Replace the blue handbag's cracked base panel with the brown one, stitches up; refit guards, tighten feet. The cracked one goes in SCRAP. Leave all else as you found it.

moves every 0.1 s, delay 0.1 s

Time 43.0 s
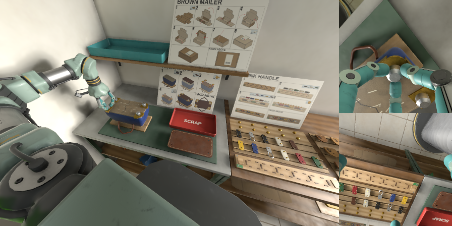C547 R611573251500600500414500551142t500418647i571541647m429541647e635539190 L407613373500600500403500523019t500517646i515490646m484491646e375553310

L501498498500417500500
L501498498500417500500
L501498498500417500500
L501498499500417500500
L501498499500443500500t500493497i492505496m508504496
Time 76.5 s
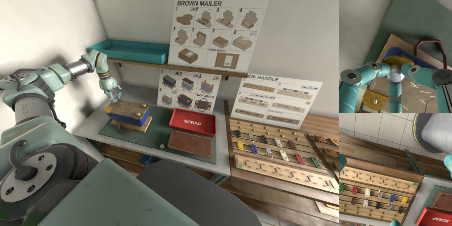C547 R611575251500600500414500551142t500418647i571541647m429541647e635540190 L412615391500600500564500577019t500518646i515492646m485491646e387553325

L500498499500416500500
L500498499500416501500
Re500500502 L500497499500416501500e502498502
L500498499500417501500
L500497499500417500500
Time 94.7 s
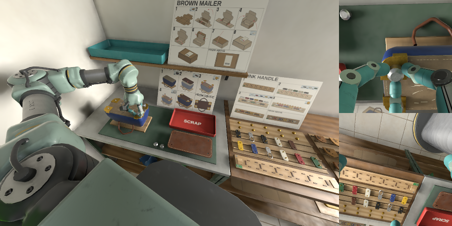C547 R611575251500600500414500551142t500418647i571541647m429541647e635540190 L454614359500600500401500486022t500519647i516491646m483491647e391552329

L500498500500581500500t500504500i504498500m497497500e503494502
L500499499500582500500t500505499i505497500m497498500
L500499498500583500500t500504500i503498501
L499499498500583500500m498499500
L499499499500584500500
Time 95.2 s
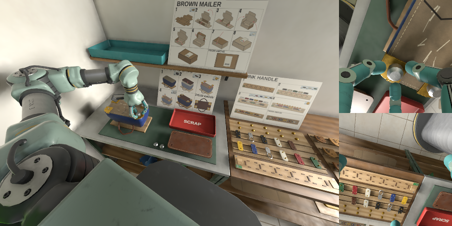C547 R611575251500600500414500551142t500418647i571541647m429541647e635541190 L454615359500600500451500587033t500525647i521488647m479488646e391551329

L499499499500583500500
L500499499500583500500e502494501
L500498499500583500500
L500498499500583500500
L500498499500583500500
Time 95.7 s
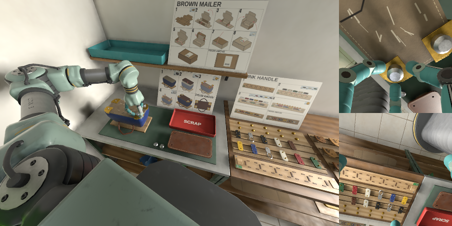C547 R611575251500600500414500551142t500418647i571541647m429541647e635541190 L454615359499600500548500588034t500525647i522488647m479487646e391550329

L500499499500583500500
L499499499500583500500
L499499499500583500500e501494500
L499499499500583500500
L500499499500583500500
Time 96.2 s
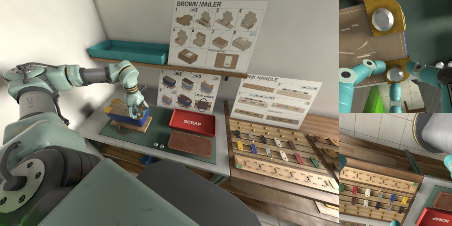C547 R611575251500600500414500551142t500418647i571541647m429541647e635541190 L454615359500600500600500495034t500525647i522488647m479487646e391549329

L500498499500583500500
L500498499500583500500
L499499499500583500500t500495500i495503500m503502500
L499499499499583500500e503494502
L499500499499578500500t500495500i495503500m503502501
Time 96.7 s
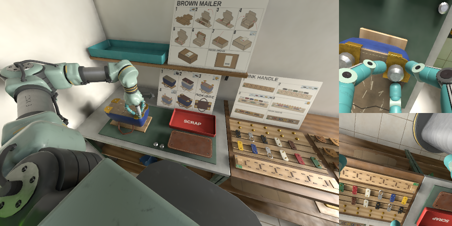C547 R611575251500600500414500551142t500418647i571541647m429541647e635541190 L454615359500600500528500404028t500522647i518490647m480488646e391547329

L500499499500556500500t500495500i495503500m504502501
Lt500495500i495503500m504503500
L500499499500512500500t500500499i499500500m505503500
Lt500498499i497502499m503502499
Lt500492497i491506495m509505495
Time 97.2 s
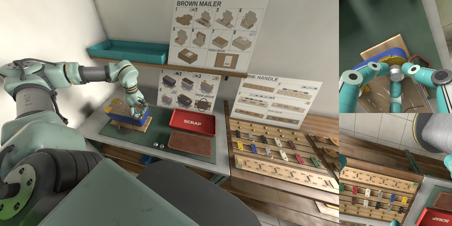C547 R611575251500600500414500551142t500418647i571541647m429541647e635541190 L454615359500600500479500402022t500519647i516491648m483491648e391546329

Lt500487495i485509492m514507492
Lt500489495i487508492m513506493
Li488508493
Li488508493m512507494
L499499500m513507493
Li487509492
Lt500489495
hold
Lt500488495i485509492m514508493
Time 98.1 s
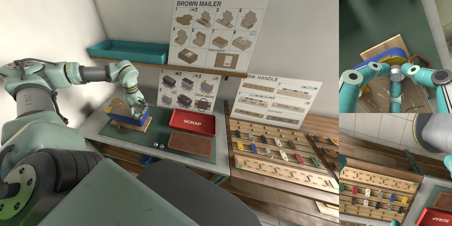C547 R611575251500600500414500551142t500418647i571541647m429541647e635541190 L454615360500600500479500402019t500518647i514492647m484491646e391546329

Lm515508492
Lt500486493i483510490m516509491
L499499499500485500500
L499499499500460500500
L499499500501437500500t500487494
L499498500501424500500
L499498499501419500500e500502500
L499498499500417500500
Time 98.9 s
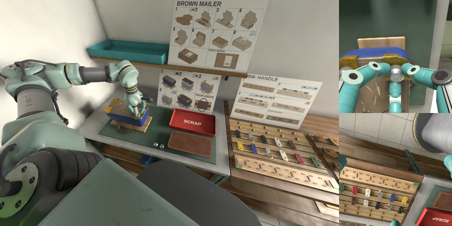C547 R611575251500600500414500551142t500418647i571541647m429541647e635541190 L454615360500600500531500405019t500518646i515492647m485491646e391547329

L499499499500417500500
L499498499500417500500
L499499499500417500500
L500499499500417500500
L500499499500417500500e502502502
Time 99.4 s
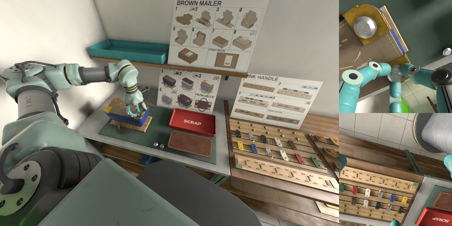C547 R611575251500600500414500551142t500418647i571541647m429541647e635540190 L454614360500600500599500486019t500518646i515492647m485491646e391548329

L500498499500417500500
L500498499500417500500
L500499499500417500500
L500499499500417501500
L500499499500416501500
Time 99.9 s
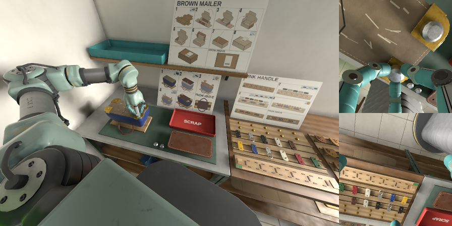C547 R611575251500600500414500551142t500418647i571541647m429541647e635541190 L454615360500600500556500583019t500517646i515492647m485490646e391550329

L500498500500416501500e502502502
L500498500500417500500
L500499500500417500500t500487494m515511491
L500499500501417500500
L500499500501417500500e501501500
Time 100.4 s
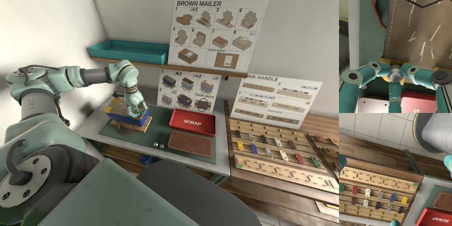C547 R611575251500600500414500551142t500418647i571541647m429541647e635541190 L454615360500600499449500586019t500517646i515492647m485490646e391551329

L500498500500417500500
L500498500500417500500
L500499500500417500500i483509491m514510492
L500498500500448500500t500494497i492505496m507505496
L499498500500496500500t500501500i500499500m500499500
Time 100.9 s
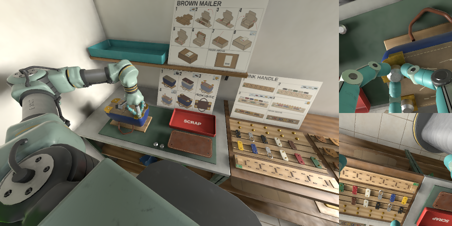C547 R611575252500600500414500551142t500418647i571541647m429541647e635541190 L454614360500600499400500492019t500517646i515492647m485491646e391552329

L499498500500542500500t500501500i501499500m499499500
L499498500500569500500t500502500i502499500m497499500
L500498499500580500500t500503500i503499500m497498500e502495501
L500498499500583500500t500506500i506498499m495497500
L500499499500583500500t500504500i505497499m496498500
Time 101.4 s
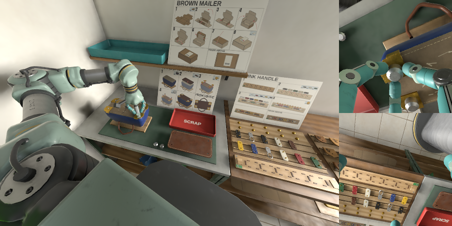C547 R611575251500600500414500551142t500418647i571541647m429541647e635540190 L454614360500600499407500538027t500521647i519490647m482489647e391552329

L500499499500583500500i503498499
L500499499500583499500
L500499499500583499500i499500500e501494500
L499499499500583500500
L499499498500583500500
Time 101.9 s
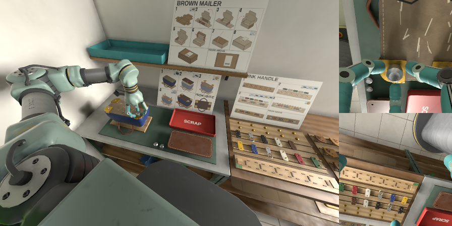C547 R611575251500600500414500551142t500418647i571541647m429541647e635541190 L454614360500600500483500599034t500525647i522487646m478487647e391551329

L499498498500583500500
L500499499500583500500
L500498499500583499500
L500499499500583500500e502493501
L499499499500583500500
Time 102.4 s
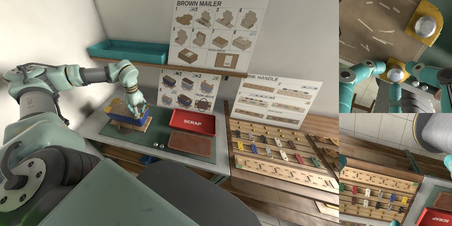C547 R611575251500600500414500551142t500418647i571541647m429541647e635541190 L454614360500600500581500558033t500525647i522488646m478487647e391549329

L499499499500583500500
L499498499500583500500
L500498499500583500500
L500498499500583500500
L500499499500583500500t500499500m501501500
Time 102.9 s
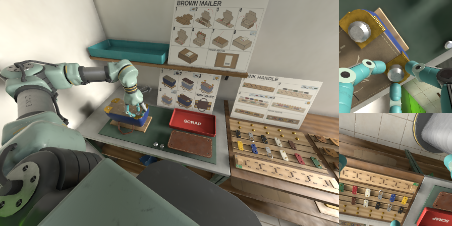C547 R611575251500600500414500551142t500418647i571541647m429541647e635541190 L454614360500600500588500452033t500525647i522488646m478487647e391547329

L499499499500583500500t500495500i496502500m504503500e502494501
L499500499500583500500
L500500499500568500500t500495500i496502500m504502500
L500500499499543500500i496502500m505502500
Lt500501500i496502500m504502500
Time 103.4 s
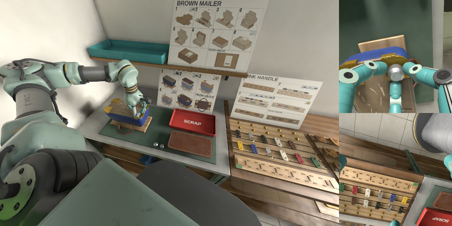C547 R611575251500600500414500551142t500418647i571541647m429541647e635541190 L454615360500600500496500400025t500520647i518489646m482490647e391546329

Lt500501500i496503500m501500500
L499499499500502500500t500496498i497502498m504502498
Lt500491496i492505495m510505495
Lt500490497i491505495m510506495
L499498499t500491497i490506495m511507495
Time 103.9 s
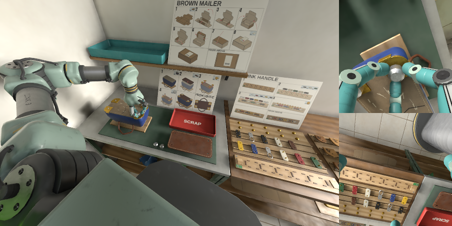C547 R611575251500600500414500551142t500418647i571541647m429541647e635541190 L454615359500600500479500402020t500519646i516491646m485491646e391545329

L500498499500494500500t500491496i489506494m511507494
L500498499500472500500
L500498499500448500500t500491496
L500498499501429500500
L500498499501421500500
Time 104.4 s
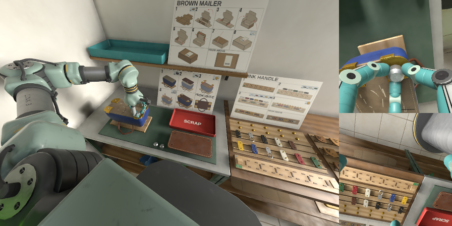C547 R611575251500600500414500551142t500418647i571541647m429541647e635541190 L454615360500600499510499400019t500518646i515491646m485491646e391546329

L500498499501418500500t500490496i488506494m511507494e501502501
L500498499500417500500t500489495i487507493m513508493
L500498499500417500500t500488494i485508492m515509491
L500498499500417500500t500487494i484509492m516510491
L500498500501417500500
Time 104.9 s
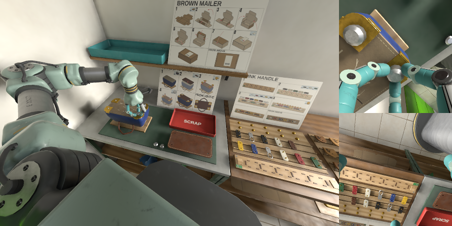C547 R611575251500600500414500551142t500418647i571541647m429541647e635541190 L454615359500600500593500464019t500518646i515491646m485491646e391548329

L500497499501417500500
L500497499501417500500e503501502
L500498499500417500500
L500498500500416500500
L500498500500416500500
